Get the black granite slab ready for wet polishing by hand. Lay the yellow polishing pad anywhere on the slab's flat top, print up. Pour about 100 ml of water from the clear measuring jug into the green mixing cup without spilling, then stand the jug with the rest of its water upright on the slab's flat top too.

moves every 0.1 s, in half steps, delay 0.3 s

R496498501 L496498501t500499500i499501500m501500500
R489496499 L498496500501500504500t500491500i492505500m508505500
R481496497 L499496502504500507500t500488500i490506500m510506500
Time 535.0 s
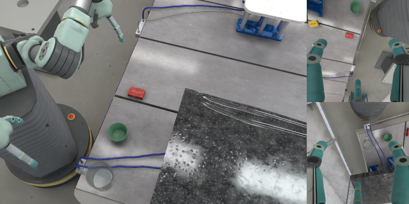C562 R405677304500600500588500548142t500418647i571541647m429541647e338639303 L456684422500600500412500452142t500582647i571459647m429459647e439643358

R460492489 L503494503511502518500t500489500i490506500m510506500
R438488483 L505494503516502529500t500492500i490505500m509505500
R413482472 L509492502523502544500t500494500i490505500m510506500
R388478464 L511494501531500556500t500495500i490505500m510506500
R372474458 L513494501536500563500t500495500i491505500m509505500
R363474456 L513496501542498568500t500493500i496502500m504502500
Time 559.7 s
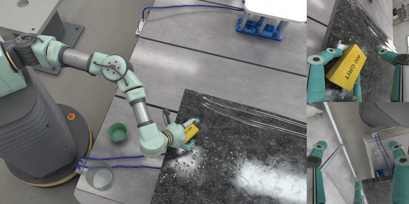C562 R364670290500600500588500548142t500418647i571541647m429541647e298635290 L540742347563561547549421537081t500550647i538474647m459474646e472687380

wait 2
Li501499500
Li500499500
L496486501i499499500
L496476501t500504500i502497500m497498500
L491454498t500513500i508494500m490494500
L483434496t500519500i515490500m483490500
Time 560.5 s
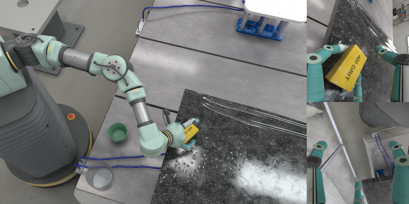C562 R364670290500600500588500548142t500418647i571541647m429541647e298635290 L540742347563561547549421537086t500550647i547475647m456475646e472687380

L455422486499502502500t500525500i520488500m478487500
L426422477498506507500t500522500i518490500m481489500
L397444468495510512500t500512500
L377470461493512514500t500505500
L368492457492514516500
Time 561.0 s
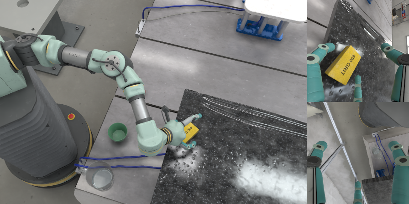C562 R364670290500600500588500548142t500418647i571541647m429541647e298635290 L537733345563562546550422537130t500573647i564463647m437464647e471679382

L363502454492514516500
L361506454492514518500
L361508454492514518500
L361514456492514518500
L363520456492516518500
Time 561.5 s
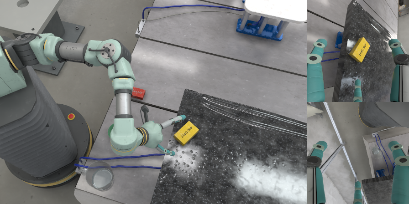C562 R364670290500600500588500548142t500418647i571541647m429541647e298635290 L516728338561569538559428536142t500582647i571459647m429459647e470673384

L366532457494516518500
L370542456494516516500e486514452
L374554457494514516500e484522446
L379564460492512516500
L384574463492512516500
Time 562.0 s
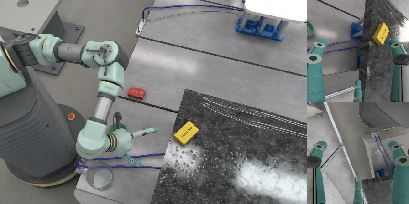C562 R364670290500600500588500548142t500418647i571541647m429541647e298635290 L489732328556578528571437532142t500582647i571459647m429459647e468671380

L390584466493512514500
L397592468493512514500
L405600468495512512500
L412606470495510512500
L417608473495510512500
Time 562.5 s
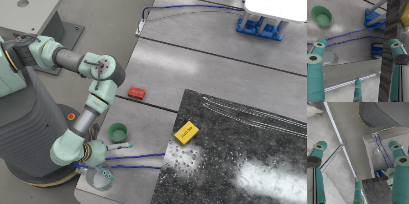C562 R364670290500600500588500548142t500418647i571541647m429541647e298636290 L463748319550585519580447528142t500582647i571459647m429459647e465681367

L429600479494508510500
L440586482496506509500
L455564486496506507500
L469544491
L480524495
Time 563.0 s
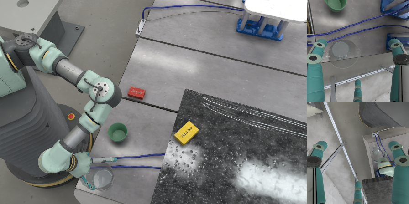C562 R364670290500600500588500548142t500418647i571541647m429541647e298636290 L446769313544589513586454524142t500582647i571459647m429459647e461697358

hold
L496502501
hold
hold
hold
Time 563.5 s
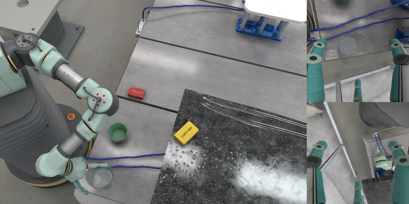C562 R364670290500600500588500548142t500418647i571541647m429541647e298636290 L441777311542590511587457522142t500582647i571459647m429459647e460702356

hold
L500498502
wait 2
L502504501
L507514502500498500500
L511532503500496500500e498518499
L516548504500494500500e498518499
L516560506
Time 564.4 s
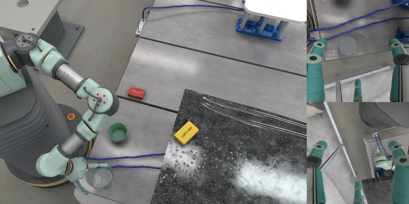C562 R364670290500600500588500548142t500418647i571541647m429541647e298636290 L441778311542590511587457522142t500582647i571459647m429459647e460703356

L518564506500496500500
L516564506
L516562504
L512560505
L512556505
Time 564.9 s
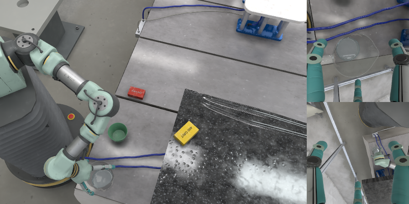C562 R364670290500600500588500548142t500418647i571541647m429541647e298636290 L445788312542590512587457525142t500582647i571459647m429459647e460706356

L509546504
L507534504e493520498
L503518503
hold
hold
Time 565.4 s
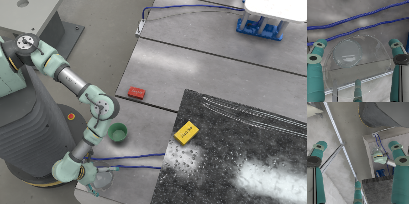C562 R364670290500600500588500548142t500418647i571541647m429541647e298636290 L447800313541590512587457525142t500582647i571459647m429459647e459715357

Lt500495500m504502500
Lt500488500m510506500
Lm510506500
Lt500491499m509505499
Lt500494500m509505500
Lt500494500m510505500
